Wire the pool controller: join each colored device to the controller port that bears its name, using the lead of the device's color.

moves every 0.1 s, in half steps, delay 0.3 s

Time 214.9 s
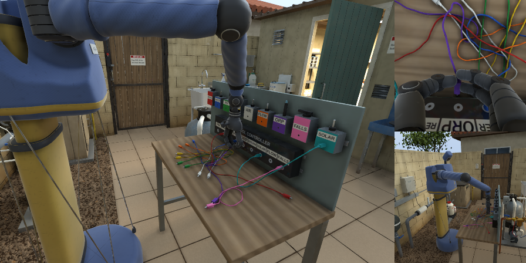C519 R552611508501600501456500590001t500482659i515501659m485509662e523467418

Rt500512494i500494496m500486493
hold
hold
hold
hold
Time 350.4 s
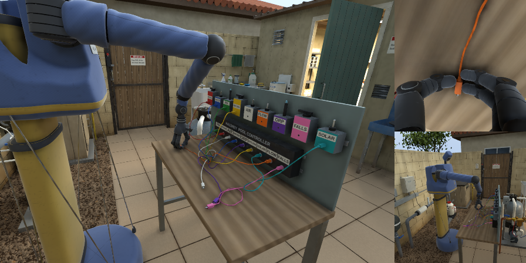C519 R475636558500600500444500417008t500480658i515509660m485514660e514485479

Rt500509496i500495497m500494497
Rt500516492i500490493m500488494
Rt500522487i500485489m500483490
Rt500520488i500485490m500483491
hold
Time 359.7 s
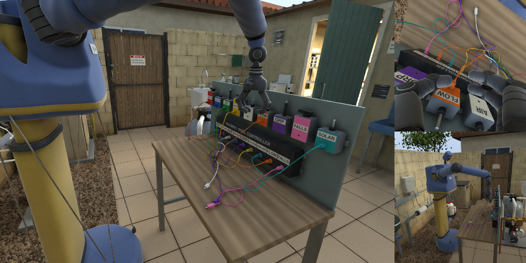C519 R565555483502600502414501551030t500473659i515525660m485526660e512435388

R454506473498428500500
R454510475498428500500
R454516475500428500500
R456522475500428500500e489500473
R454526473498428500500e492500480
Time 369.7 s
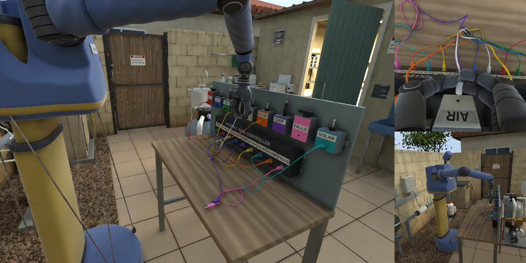C519 R560570512500600501456499590004t500485658i515508661m485514661e521449415

R509496508
Rt500515492i500486492m500485492
Rt500517490i500485490m500484491
Rt500519488i500483489m500482489
R502496502t500520488i500482489m500481489
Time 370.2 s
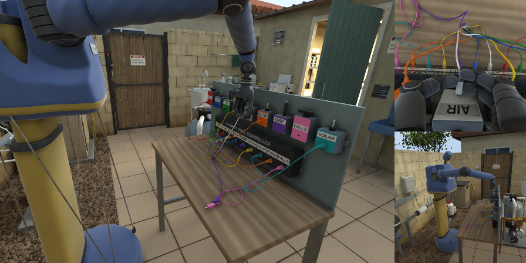C519 R563570513500600500456500590004t500485658i515508661m485514661e521450418

hold
hold
R507494505503500496500
R513492509503500495500
R515492509503500495500
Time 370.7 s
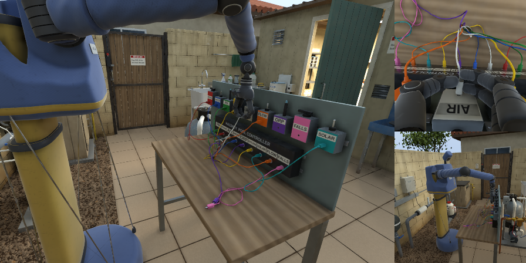C519 R563570513500600500456500590003t500485658i515508661m485514661e521450418

R516492509501500496500
R513492509501500496500
hold
hold
hold
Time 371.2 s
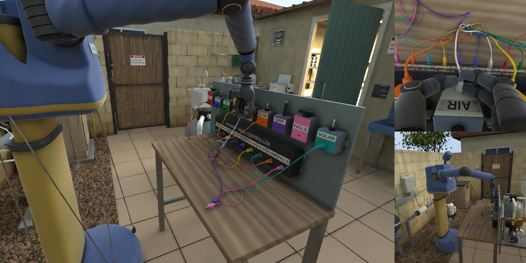C519 R564570513503600502456500590003t500485658i515508661m485514662e521450417

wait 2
R507496507
R503496507500500500500t500513492i500490493m500488491
R499496504t500499498i500506498m500501496
R497496504t500489501i500515499m500510498
R495496503t500487502i500517500m500511499
R494492501t500487503i500515501m500511500
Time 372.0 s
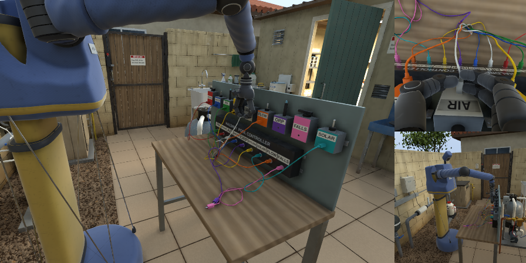C519 R564570513503600502456500590004t500485658i515508660m485514662e521450416

R489478496500496500500t500495500i500507501m500506500
R482458488500486500500t500500499m500502500e494474487
R472440468498466500500m500499500e488454469
R462430447496446499500i500499500
R456442434498434500500
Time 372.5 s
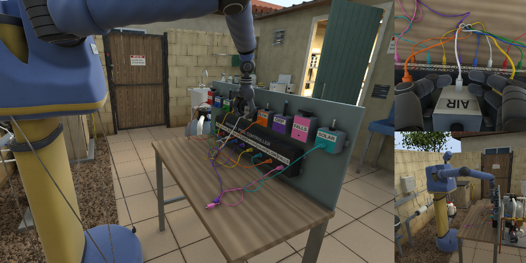C519 R563566513503600502452500588032t500471659i515526660m485527660e521446414

R458462426498430500500
R460482423496428499500e476474428
R462494423496426499500e475480430
R461508421496426499500e474494424
R459518418498428498500e471504419
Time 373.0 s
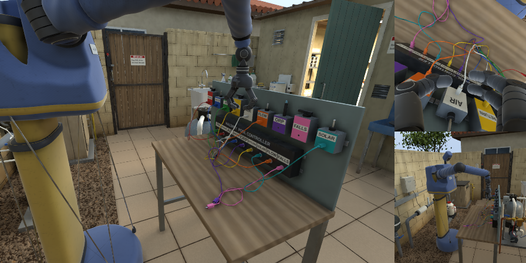C519 R554554497504600502415503552030t500473658i515525660m485526660e514435395

R459532418498428498500e470510416
R460540416498428498500e469518418
R460552416498428498500e468528416
R460560415500428498500e465532420
R460566415500428498500
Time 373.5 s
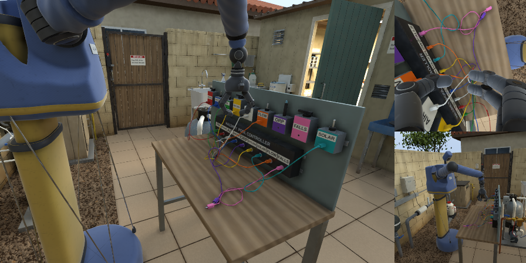C519 R544561472505600503402506479030t500473658i515525660m485526660e506435373

R460568415500428498500
R460572415501428496500
R460574415503426496500e455540428
R462578417503426496500e456540434
R461580419502428498500
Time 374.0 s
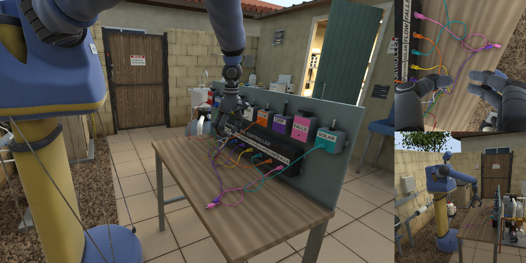C519 R535577451504600506432507427030t500473658i515525660m485526660e496444351

R461584419502428498500
R465588422503428496500
R466594426502430498500e476540469
R468596435502434498500e487540483
R477588453502448498500e492548488
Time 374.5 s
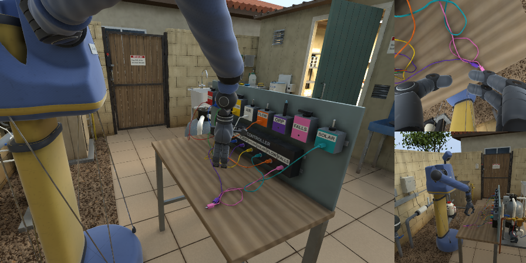C519 R525600428499599510493510401030t500473658i515525660m485526660e485455336

R485576471502462498500e494560491
R491552484500478498500e495552493
R495530495500488498500e498534498
R496510501e500516500
R498500502e500508500
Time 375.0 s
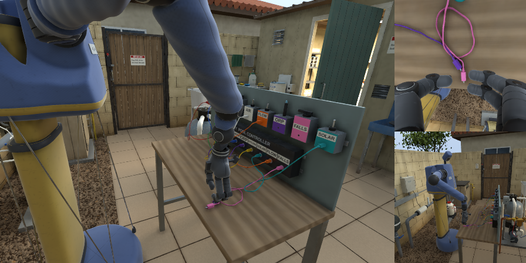C519 R519624415494599511541512410030t500473658i515525660m485526660e483468333

R498496502e500502500
Re500504500
hold
hold
R488502498493498496500t500504500i500496500m500496500
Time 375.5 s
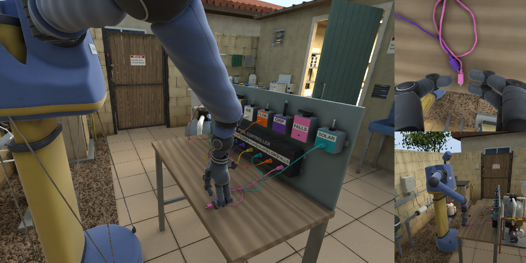C519 R519627414495599511544512411030t500473658i515525660m485526660e483469332

R476510495487494495500i500495500
R473524495485494495500t500504500i500495500m500496500
R477534493487496493500t500503500i500495500m500496500e493560496
R484532497491496494500t500503500i500495500m500496500e484568489
R489528494t500503500i500495500m500496500e487550491
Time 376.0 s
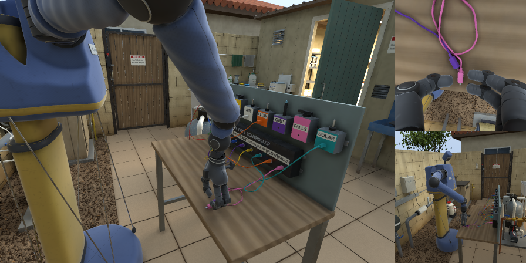C519 R516629413497600505546506412024t500476659i515522660m485522660e485470335

R495514497t500504500i500495500m500496500
R500500502t500504500i500495500m500496501
Rt500504500i500495500m500496501
Rt500499500i500501500m500495500
R501496496m500495500
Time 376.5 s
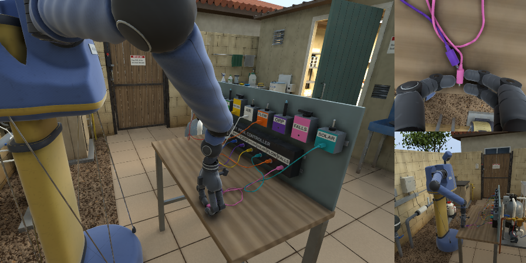C519 R514636412499600500548500412013t500480659i515515660m485517660e483479334

R507496487i500501499m500495499e488508489
R513496476m500495500e483508484
R516496469t500503499i500498499m500499499
R519496465t500506497i500496498m500498498
R519494467t500507497i500495498
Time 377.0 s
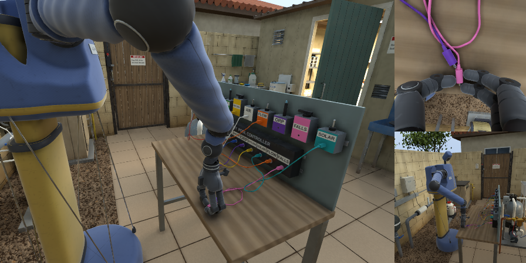C519 R516636410499600500548500412010t500480659i515515660m485510660e481480332

R513494476t500504498i500497499
R509496485i500497499m500498499
Rt500503499
Rt500505498i500495498m500496499
hold
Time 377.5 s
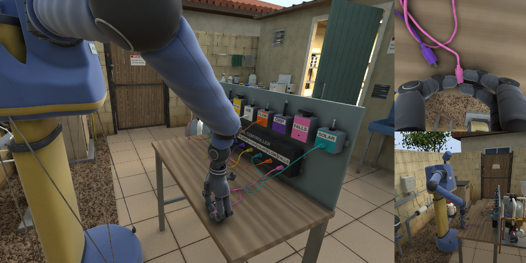C519 R520635402499600500548500412005t500483658i515513659m485509659e478479329

Ri500495498
Ri500496499m500497499
Rt500501499i500499499m500499499
R498498500t500499500i500501500m500501500
R498500500t500498500i500502500m500503500
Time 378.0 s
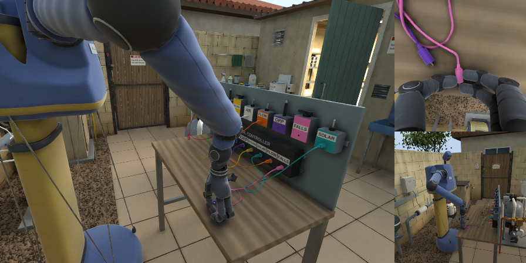C519 R521635402500600500548500412005t500483658i515513660m485509659e478479329

Rt500497500i500504500m500504500
R498496502t500496500i500505500m500505500
R499488504t500489500i500510500m500514500
R505482505502500500500t500493500i500509500m500513501
R511478508504500503500
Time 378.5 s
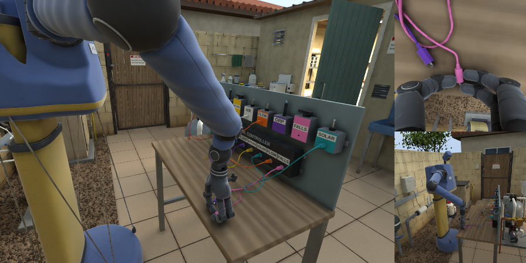C519 R521636402500600500548500412011t500480658i515516660m485512659e478479329

R516482509504500503500
R518486512504500503500
R515492509504500503500
R509496506504500501500
hold
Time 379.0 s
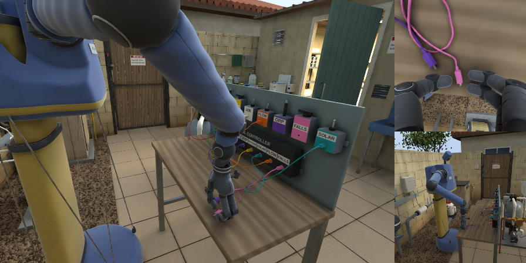C519 R524632404498600503548503412030t500473658i515525660m485525660e479478329

R498496502
hold
hold
R497498504498492500500t500506500i500496500m500496500
R495500507496482499500i500495500m500495500
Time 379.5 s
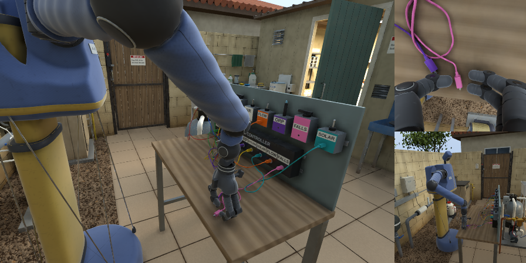C519 R526631405497600505548505413030t500473658i515525660m485525660e479478329

R494506511495470497500t500506500m500495500
R493514513493466495500i500495500m500495500e524502523
R494516509495476495500t500502500i500495500m500495500
R497514504498488498500t500502500i500495500m500495500
R498508502t500503500i500495500m500495500
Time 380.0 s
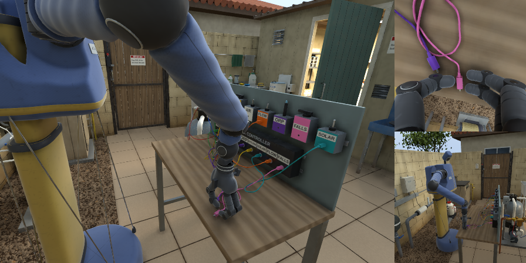C519 R525634406499600500564501423018t500479658i515520660m485520660e482478332

Rt500504500i500495500m500495500
R498498502t500499500i500495500m500501500
R498500502i500495500m500501500
Ri500495500
Ri500495500
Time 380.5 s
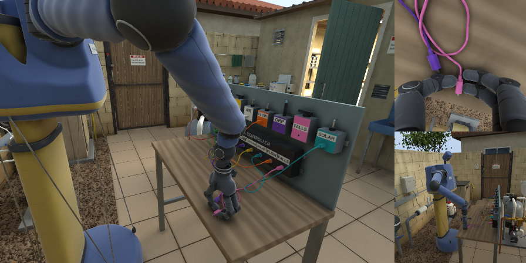C519 R525636407500600500568500427009t500482659i515513660m485515660e483479334

Ri500495500
Ri500495500
Ri500495500
Rt500505499i500498499m500497499
Rt500513494i500492495m500491496
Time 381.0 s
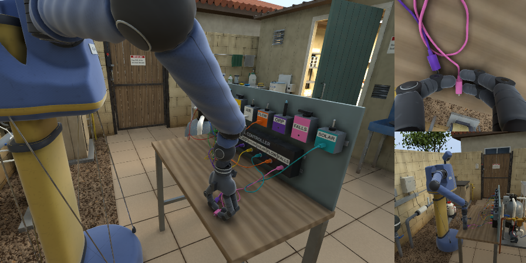C519 R525636407500600500568500427009t500480658i515507660m485515660e483479334

Rt500520489i500487491m500485492
Rt500521488i500485490m500483491
R498498500i500484490
R499490496
R501478486500504500500m500483491
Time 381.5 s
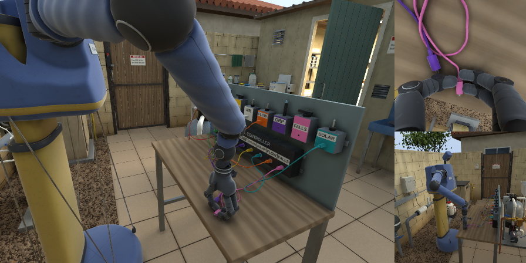C519 R525636407500600500568500427004t500484657i515506659m485514660e483479334

R507462465500514500500t500516491i500486492m500485493
R511454443500526500500t500514493i500488494m500487494
R515458424500540500500i500488493
R519464414500552500500t500514492
R521460425498558500500t500515491i500486491m500485492
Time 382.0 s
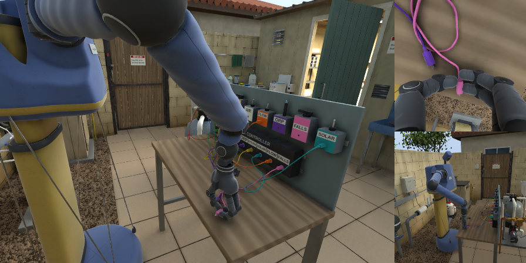C519 R527630399500600500560500420004t500484658i515506660m485515661e477477327

R517454444498558500500t500517489i500485490m500484491e470484476
R515444466498558500500t500519488i500483489m500482490
R512438482500558500500t500520488
R507432495500558500500
R507426504498558502500i500483489m500482490
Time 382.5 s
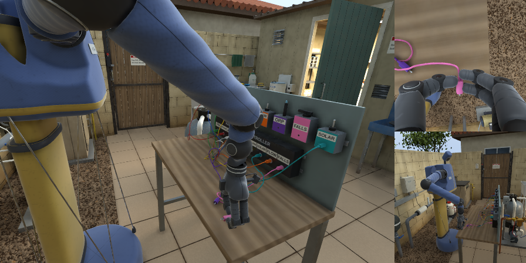C519 R533618382500600500513500401003t500484658i515506660m485514661e466473318

R509426514498558502500
R512428521500558500500
R515434527500558500500
R516438532500558502500e520484514
R519442536500558502500e527484518
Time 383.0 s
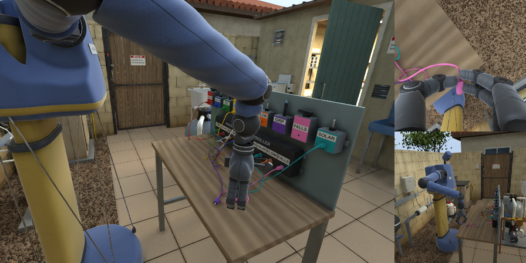C519 R536600383500600500459500409003t500485658i515506660m485514661e462470315

R523444539498558502500e531484520
R524448544498558500500e535488527
R526448546500558500500
R527452548500558500500
R529456549500560500500
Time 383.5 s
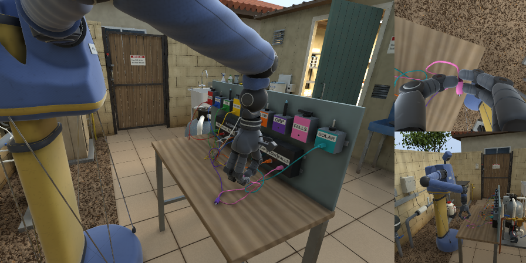C519 R542585392500600499418500443003t500485658i515506660m485514661e468466320

R531458551500560500500e543470539
R533460551500558500500e548462546
R535460552500558500500e544456545
R535466552500558500500e542466545
R539468549500558500500e542482545
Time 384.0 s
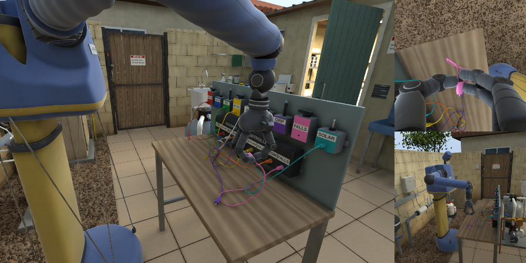C519 R550574405500600500400500495003t500485658i515506660m485514661e479459329

R541472549500558500500e545474552
R546480546500558500500e544474554
R552482547500558498500e542488553
R558488548500558498500e544500556
R562496547500558498500e545506560
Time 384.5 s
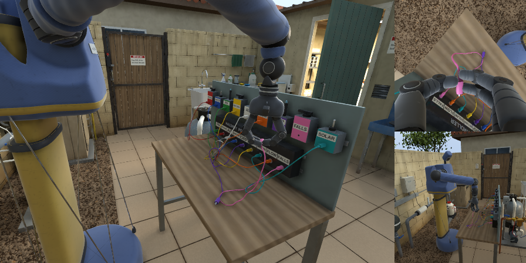C519 R563567419499600500415500552003t500485658i515506660m485514661e490451342

R572504549500554498500e549510569
R578508550501548496500e550512575
R571508545500534498500
R557506534500520498500
R538504522500510498500t500519488
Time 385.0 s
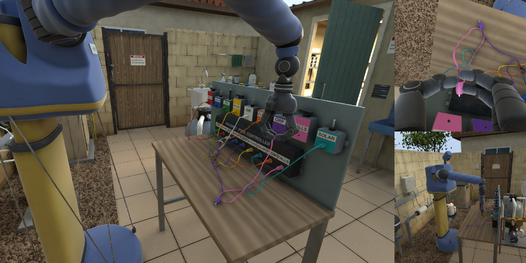C519 R583568433500600500450500587003t500485658i515506660m485514661e503451360

R520502512
R507498504
R500498502t500516491i500486492m500485492
Rt500514492i500487493m500486493
R497496504500500498500
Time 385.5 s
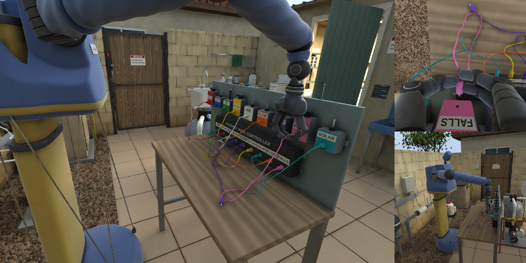C519 R591570437500600500456500590003t500485658i515506660m485514661e508453369

Rt500515491i500487492
hold
hold
R502498502
R507498505498502502500
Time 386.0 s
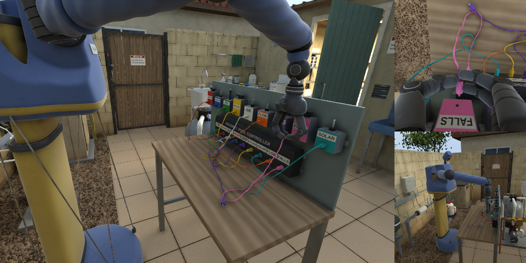C519 R591570437501600501456500590003t500484659i515506661m485514661e508453369

R515498509498504502500
R520498512498504502500
R518498510
R515496509500502500500
R511494504
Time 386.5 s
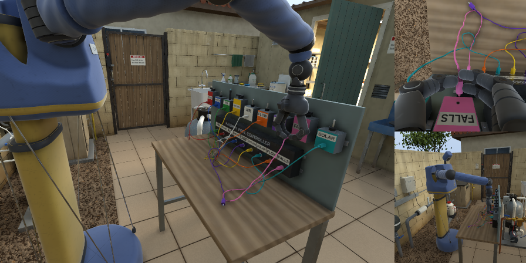C519 R594570438500600500458500591003t500484659i515506661m485514661e510453374

R509494506
R509494508
R509496508
Rt500516490i500486491m500484491
Rt500518489i500485491m500483491
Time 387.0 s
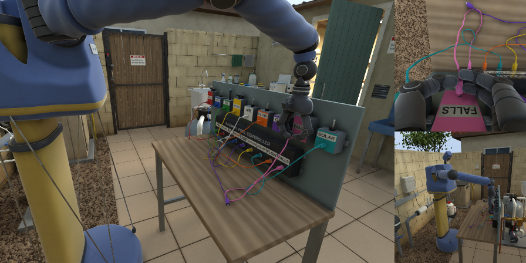C519 R598570440500600500459500591003t500484659i515505660m485515661e512454378

Rt500520487i500483489m500481489
hold
Ri500483489
Rm500481489
R501494504
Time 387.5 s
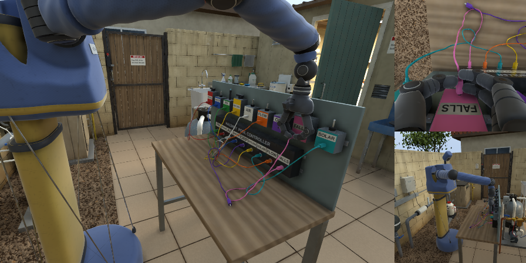C519 R599570440500600500459500591003t500484659i515505660m485514661e512454379

R507492505501500496500
R511492508504500493500
R514492511
R516492511501500496500
hold
hold
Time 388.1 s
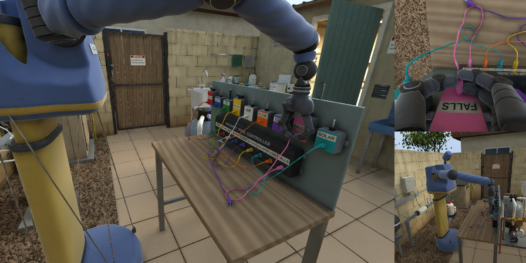C519 R600570441503600501459500591003t500484659i515505660m485514661e512454378

hold
R509494506t500521486
R503494505t500514491i500492493m500487491
R500496502500500500500t500500498i500508498m500501496e501496504
R496496501t500490500i500519500m500510498
Rt500487501m500511499
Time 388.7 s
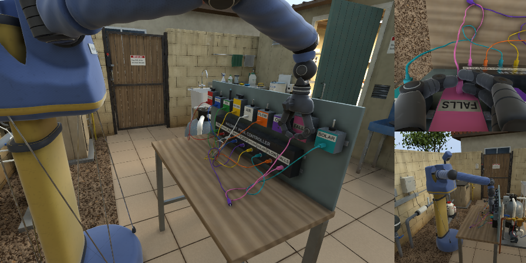C519 R600570441504600501459501591003t500484659i515505660m485514662e512454378

R492492500t500487502i500516502m500511501
R488476500498504500500t500495500i500507500m500509500
R480458496498512500500t500500499i500502500m500506500
R458438487500530502500t500502500m500501500e483462474
R433430477500550502500m500497500e470440457
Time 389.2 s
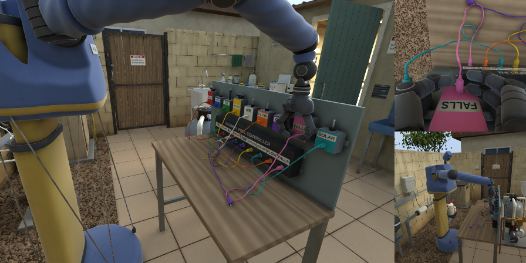C519 R600568441504600500459501591033t500471659i515526660m485527660e511452376

R418446471500564502500e464454446
R411476468502570502500e465488440
R409502468501572504500e465502440
R409520468501574504500e464500444
R404534469501574504500e465518442
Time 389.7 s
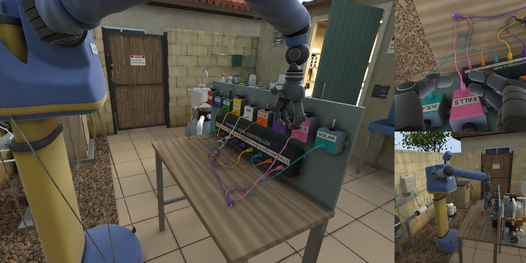C519 R585556435504600499498501600030t500473659i515525660m485527660e502442362

R400546468502574502500e462550433
R403562466502572502500e460560433
R403578464502570502500
R413592468502568502500
R422602472502562502500
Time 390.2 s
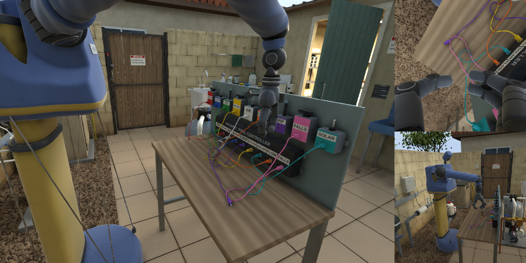C519 R560564426502600498562500579030t500473659i515525660m485526660e491449344

R431608478502556500500e479554473
R443608480502550500500e485546481
R458594487502542500500e493542493
R475578493500536500500
R490554500500524498500
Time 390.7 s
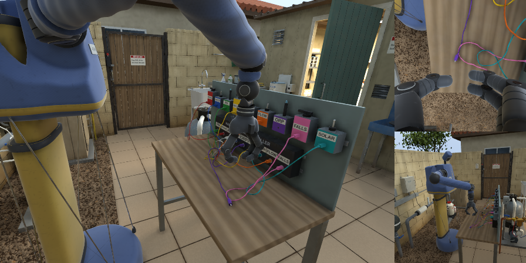C519 R538595417500600499596500527030t500473659i515525660m485526660e485463335

R502528502502514498500
R502510502
hold
R500496502
hold
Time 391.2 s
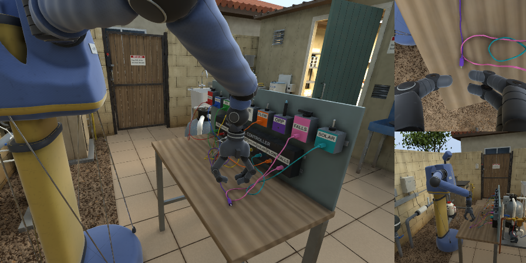C519 R536609416500600500600500507030t500473659i515525660m485526660e485469335

hold
R498496502
hold
R498494502
hold
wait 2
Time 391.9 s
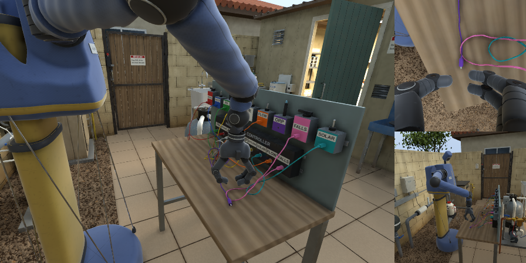C519 R536608416500600500600500508030t500473659i515525660m485526660e485469335

R490500508
R478506518
R466512530
R456522536498500500500e517508518
R462540519
R474556499
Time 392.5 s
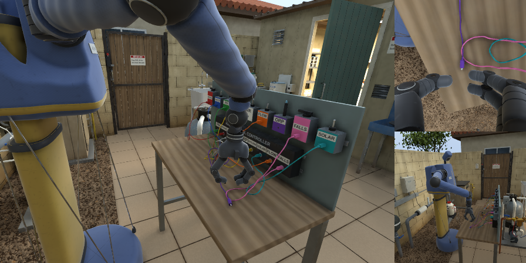C519 R533609419500600500600500508030t500473659i515525660m485526660e486470336

R483564484
R487564483
R500556490
R516544499
R535524511e511530516
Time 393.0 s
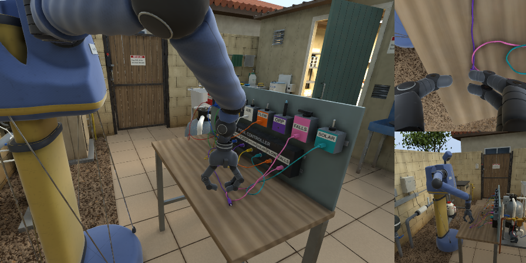C519 R526623420500600499600500508030t500473659i515525660m485526660e488477339

R545506519
R536498515
R522496511
R509496506
hold
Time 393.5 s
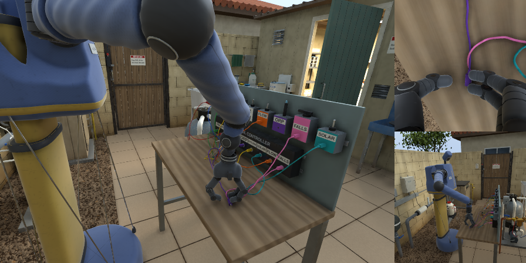C519 R535632422499600499600501508030t500473659i515525660m485526660e492482344

hold
hold
R501500486500496500500t500503499i500496500m500496500
R504506472500494500500t500504499i500495500
R504514472502494498500m500495500
